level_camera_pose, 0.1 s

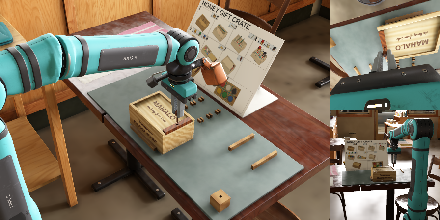R 45 784 960, 0 100 0, -60 0 80, 13. Camera 934, 0 63 78, 100 -1 0
R511696490500600500440500580013

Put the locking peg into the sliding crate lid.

R511698490500600500440500580000
